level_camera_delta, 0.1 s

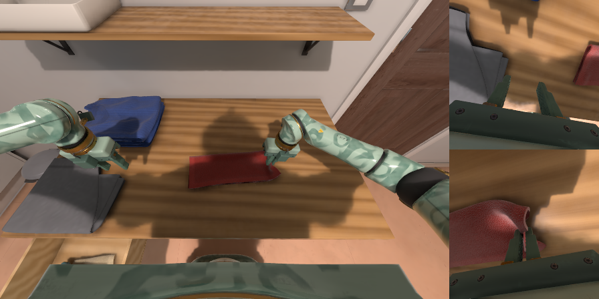R 179 546 330, -14 99 1, 99 14 2, 7. L -335 434 249, 6 100 8, 100 -6 1, 49. Base. Head 0 54. Camera 1337, 0 81 58, 100 0 0

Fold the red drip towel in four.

R497486500500500499498 L500500500 B500500500
